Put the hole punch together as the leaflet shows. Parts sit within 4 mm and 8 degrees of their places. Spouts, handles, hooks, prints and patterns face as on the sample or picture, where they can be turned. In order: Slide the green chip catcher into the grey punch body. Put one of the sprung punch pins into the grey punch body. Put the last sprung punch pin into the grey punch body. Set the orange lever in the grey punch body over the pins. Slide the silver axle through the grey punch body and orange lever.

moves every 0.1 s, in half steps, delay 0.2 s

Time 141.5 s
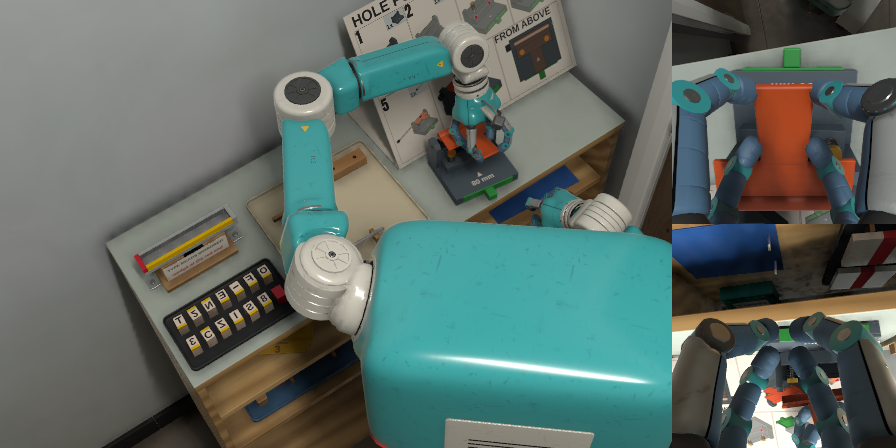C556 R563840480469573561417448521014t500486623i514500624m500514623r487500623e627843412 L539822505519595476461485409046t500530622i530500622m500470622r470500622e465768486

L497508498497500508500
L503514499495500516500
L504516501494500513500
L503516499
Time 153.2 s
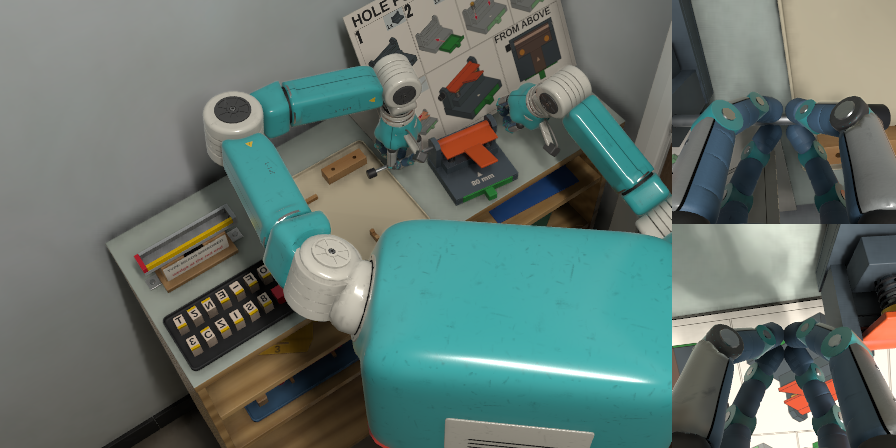C556 R553833530469582548414455523005t500491623i509500623m500509623r491500623e611815451 L501832508499600499464499407009t500511622i511500623m500489623r489500623e437768478

L523498508m502509495
L525498509501500498500m502509495
L527496510m502509495
L525494509m502509495
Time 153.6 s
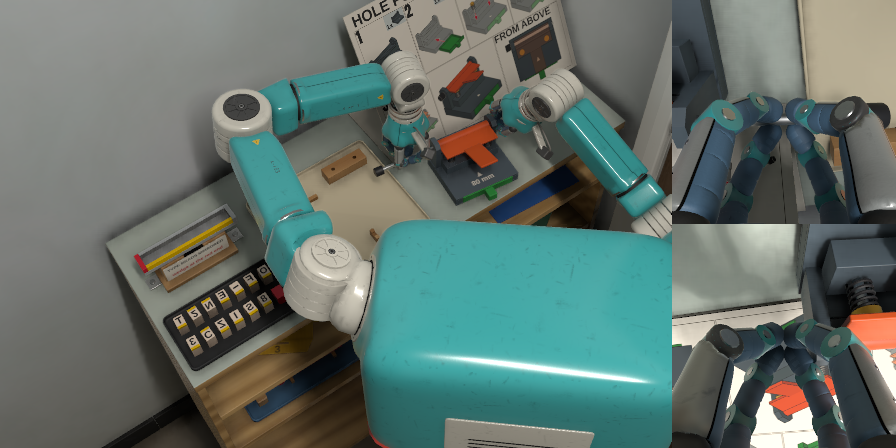C556 R551833529469582548414455523005t500491623i508500623m500509623r491500623e610815451 L504832509499600499464499407009t500511622i511500623m500489623r489500623e440769480

L523496508501500498500m502509495
L518496505t500498499i495500498m501505498r504500499
Lt500499500i499500500m500501500r500500501
Lt500502500i502500500m500499500r499500500
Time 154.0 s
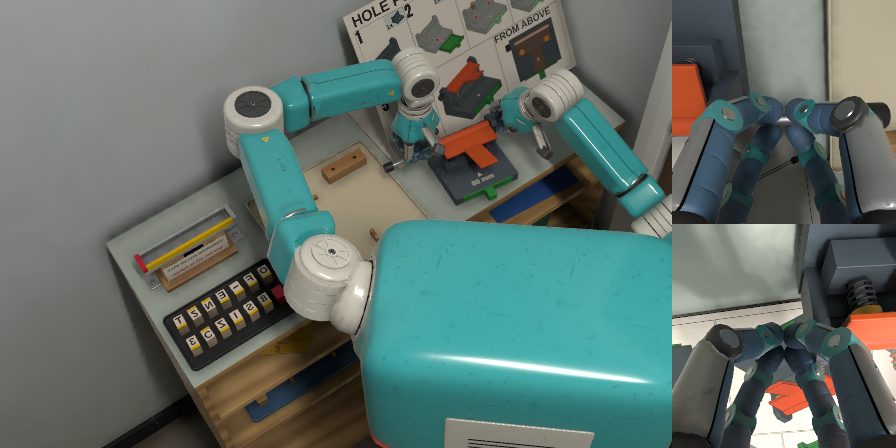C556 R551833529469582548414455523005t500491623i508500623m500509623r491500623e610815451 L509832512499600499464499407009t500511622i511500623m500488623r489500623e444769481

Lt500503499i503500499m500498499r498500499
Lt500504499i504500499m500496499r496500499
Lt500505500i507500500m500495500r494500499
Lt500504501m500495500r495500500
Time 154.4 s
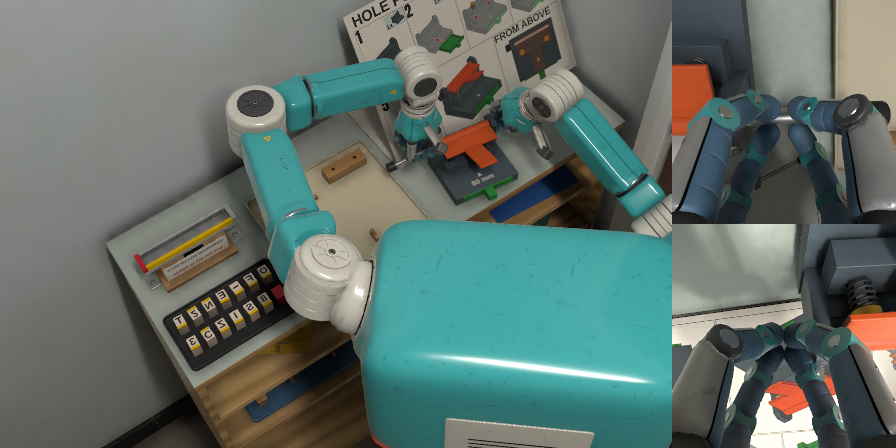C556 R551833529469582548414455522005t500491623i509500623m500509623r491500623e610815451 L510832512500600500464500407015t500514622i513500623m500486622r486500623e445769482

Li504500500
L498490499t500497501i496500500m500504500r504500500
Ri501500499 L497476498501498498500m500504501
L480470490506498487500t500496500r504500500
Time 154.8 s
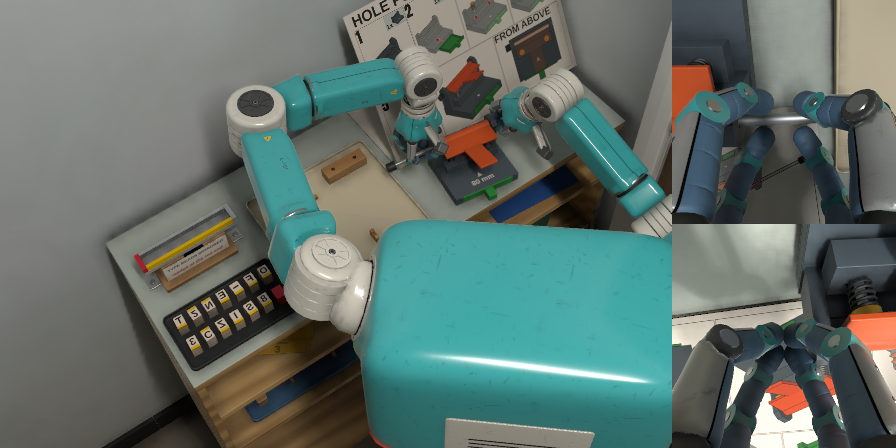C556 R551833529469582548414455522005t500491623i509500623m500509623r491500623e610815451 L510832512500600500464499407023t500518622i518500623m500482622r482500623e445769482

L450474477514498471500t500495500i495500500m500505500r504500500
L425486465520500455500i495500500m500506500r504500500
L418494461523500446500t500496500i495500500r504500500
Ri501500501 L430496464521498454500t500499499i497500499m500503498r502500499
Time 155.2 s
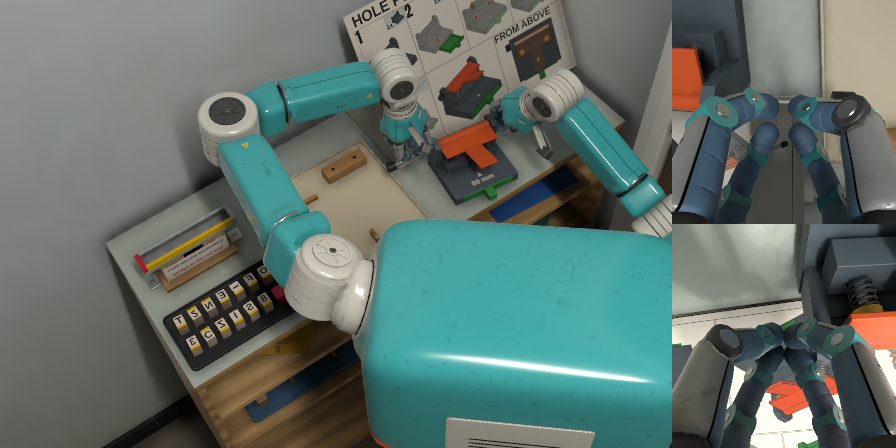C556 R551833529469582548414455522005t500491623i509500622m500509623r491500623e610815451 L503827509514599507466511407012t500512623i513500623m500487623r487500623e435767477

L448496473514498471500t500495497i492500496m500508495r507500496
L471498486508500484500t500499500i498500499m500502499r501500499
Ri501500501 L487498494t500497499i494500497m500506498r505500498
L497498498i496500498m500504499r503500499
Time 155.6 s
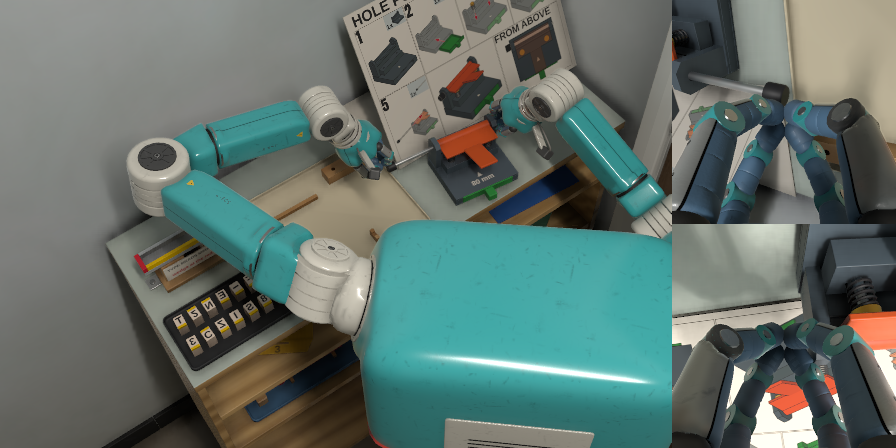C556 R551833529469582548414455522005t500491623i509500623m500509623r491500623e610815451 L490826503542589520473533410003t500508622i508500622m500492621r491500621e408766454

Ri501500501 Li495500497m500506497r505500498
Ri501500501 Lt500499499i497500498m500503498r502500499
L501510498i497500499m500503499
R499496497502500501500 L501528498m500503499
L503538499
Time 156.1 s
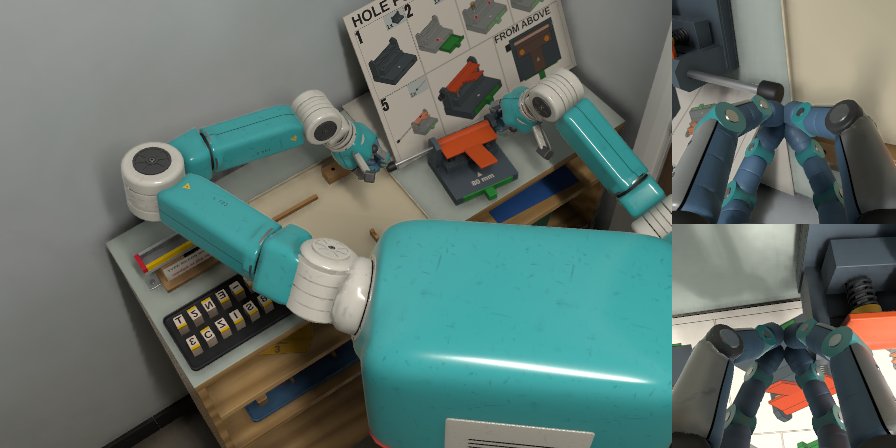C556 R551833529469582548414455522005t500491623i509500623m500509623r491500623e610815451 L490826503542588520473534410002t500508622i508500622m500493622r492500621e408766453

L504532501
L512518503
L521504509
L526494512e521500526
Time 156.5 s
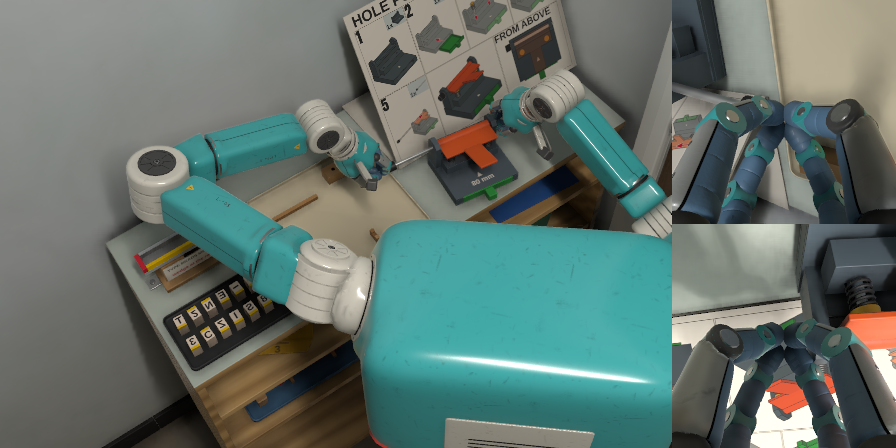C556 R551833529469582548414454522005t500491623i509500623m500509623r491500623e610815450 L491834503542588520473533410002t500508622i508500622m500493622r492500622e410771455

L533488515e523504527
L540488519e528512530
Re492502497 L546492521e535512535
L547496519
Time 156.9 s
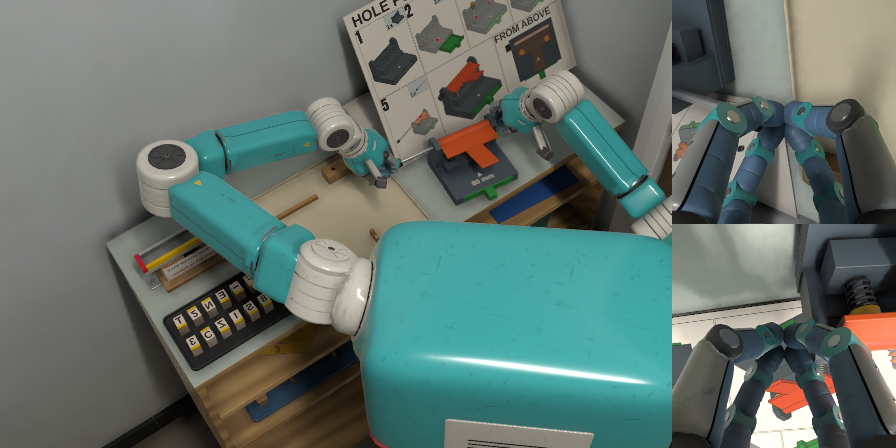C556 R551833529469582548414454522005t500491623i509500623m500509623r491500623e610816451 L496834505542588520473533409002t500508622i507500622m500493622r491500622e412772459

R498498499 L546494518
R497498498 L540494516
R493498496 L533496515
R489498495 L528496511500502500500
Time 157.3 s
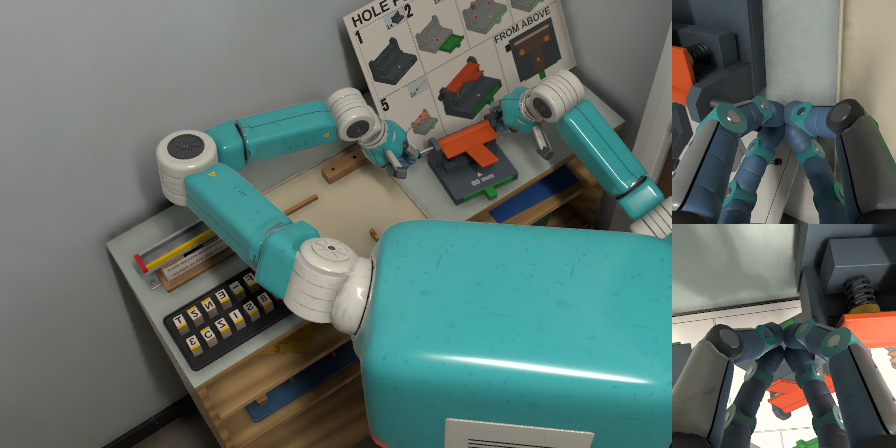C556 R550833529469582548414454522005t500491623i508500623m500509623r491500623e609816450 L504833509542588520473533409002t500508622i507500622m500493622r491500622e419774465

R484498492m500499500 L523494508
R480498490 L519496508m500502498
R479498489i503500501 L521494509i499500499
R476498489 L523494508m500501499
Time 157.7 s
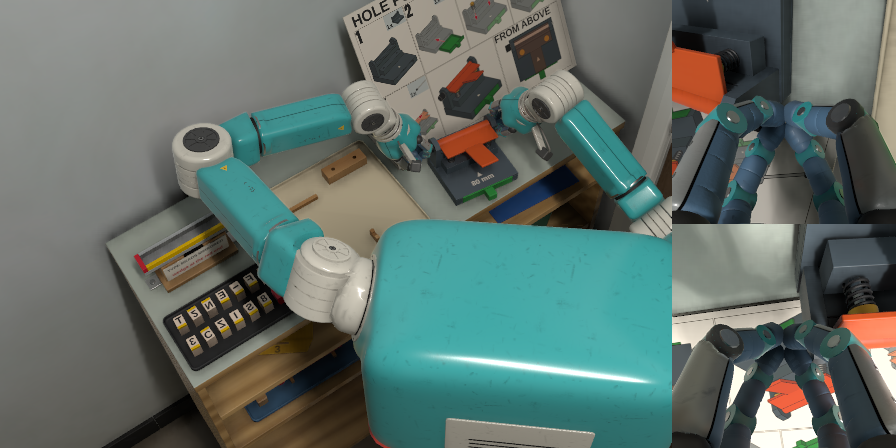C556 R550833528469582549414454523005t500491623i508500623m500509623r491500623e609816450 L510834512542589519473532409002t500508622i507500622m500494622r491500622e424776469

hold
Ri504500501 Li501500500
Lm500499500
hold
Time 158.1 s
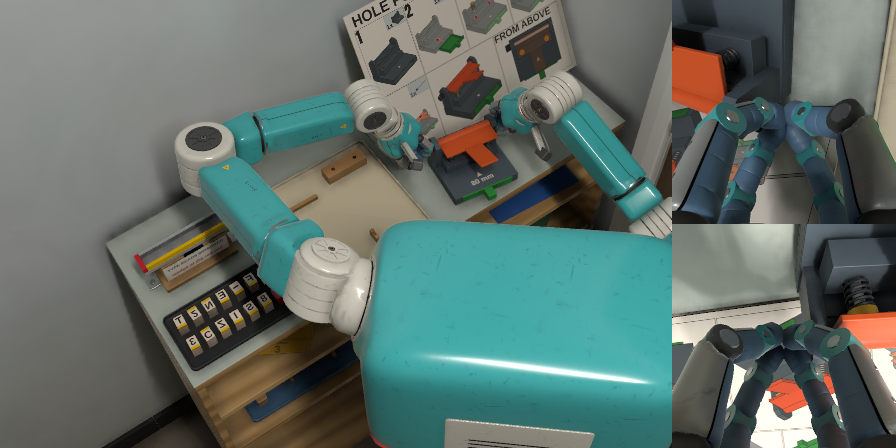C556 R550833528470582549414455523005t500491623i507500622m500509623r491500623e609816450 L510834513541589519473532409001t500508622i506500620m500494620r491500622e425776470

R478498490i505500502 L518494502
R486498493 L511492498i502500501
R492498497 L503492495
R500498500i505500502 L495494492
R506490502i505500502 L488490492i501500500m500499500
R511476502500502500500i505500502 L481480492499498502500
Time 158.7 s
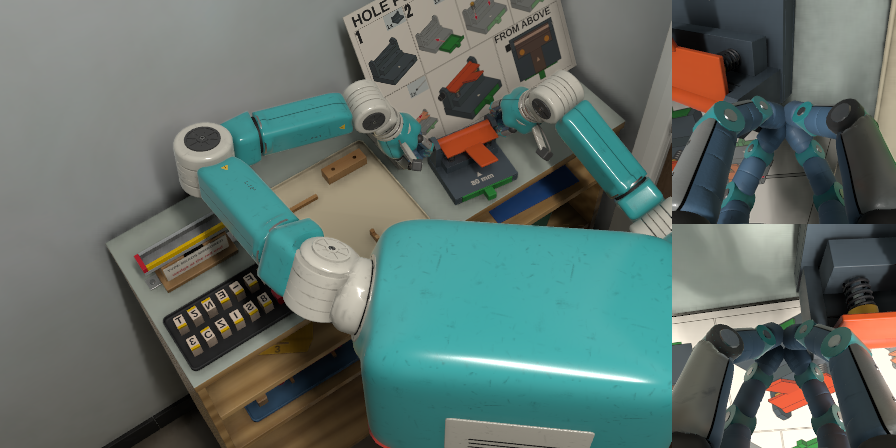C556 R550833528469582549414454522005t500491623i508500623m500509623r491500623e609816450 L510833512542589520473533410002t500508622i507500621m500493620r491500622e424776469

R512454503t500492500i510500500m500508500r492500500 L475464491t500501500i502500500m500498500r499500500
R512432503501502498500t500484500i515500499m500517500r483500500 L472446489t500512502i514500502m500487503r488500502
R511420502t500477500i521500499m500524500r476500500 L474444488501500503500t500523502i526500503m500474503r476500502
R506416499t500479500i519500500m500522500r478500500 L480454490t500525501i527500501m500472501r474500501
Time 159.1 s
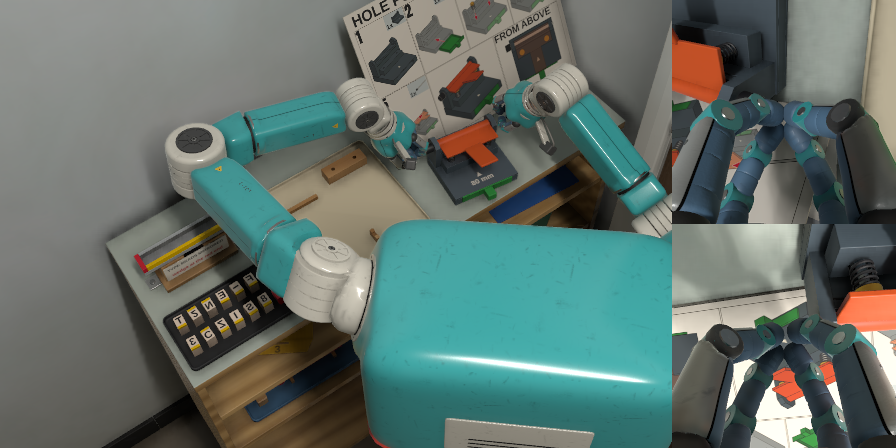C556 R553826529469582549414454523011t500487623i515500624m500512623r488500623e610812453 L506828511542589520473532409005t500509622i510500621m500491621r491500622e420771466

R504426498t500487500i513500500 L490470493i519500500m500480500
R503444499 L495484497
R500466500 Lt500503500m500496500
R501484498 Li501500500m500499500
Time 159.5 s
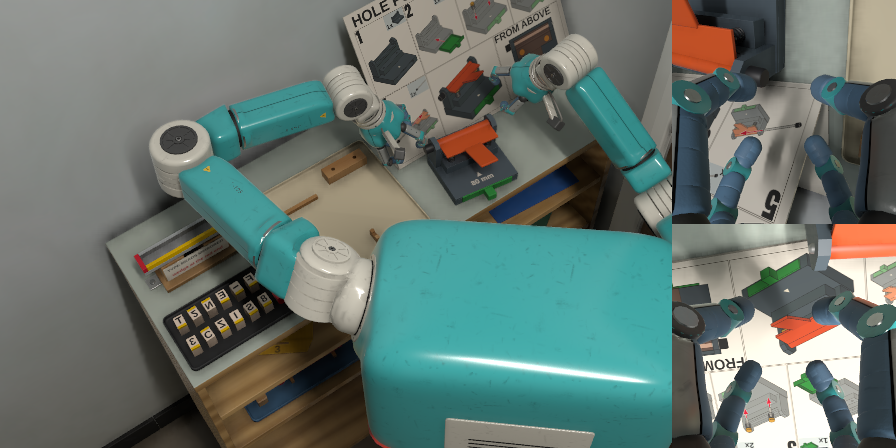C556 R554812530470582549414454523055t500465623i534500624m500533623r467500623e610806457 L502820509541589520473532409055t500533623i534500623m500466623r468500623e418767464

hold
Lm500501500
hold
Li499500500
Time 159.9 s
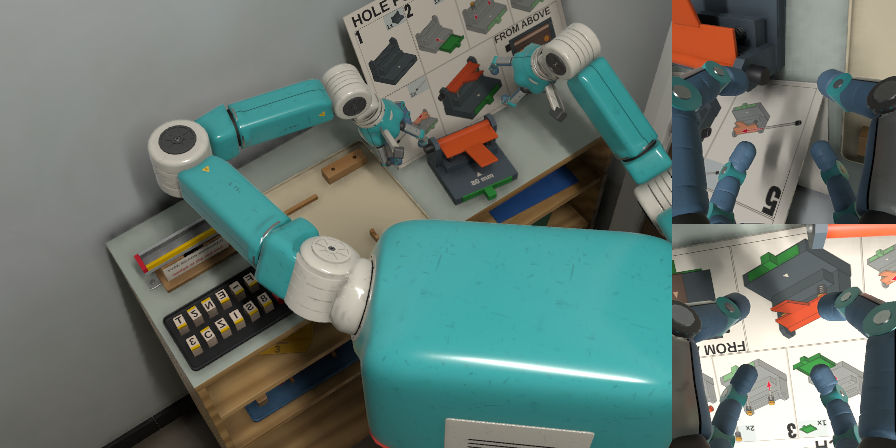C556 R554808530470582549414455523059t500463624i536500624m500536623r464500623e610803458 L502820509541589520473532409061t500536623i538500623m500462623r464500623e417767464

hold
hold
hold
hold
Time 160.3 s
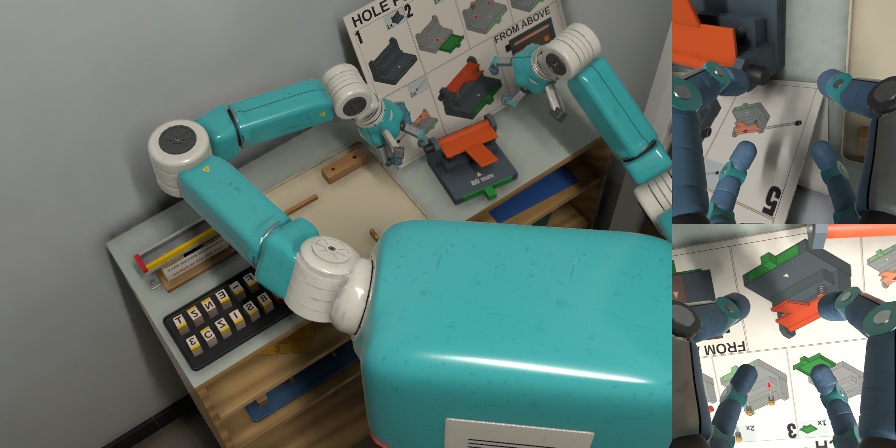C556 R554808530470582549414455523060t500463624i536500624m500536623r464500623e610803458 L502820509541589520473532409060t500536623i537500623m500463623r463500623e417767464

hold
hold
hold
hold
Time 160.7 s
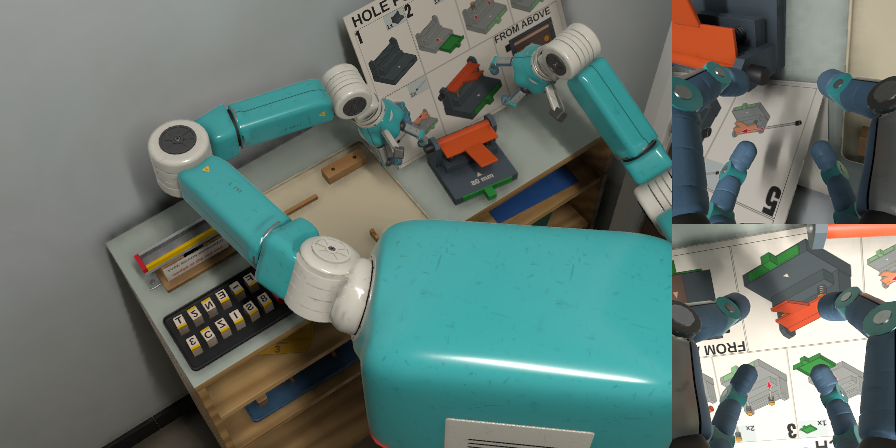C556 R554808530470582549414455523060t500463624i536500624m500536623r464500623e610803458 L502820509541589520473532409060t500536623i537500623m500463623r463500623e417767464

done
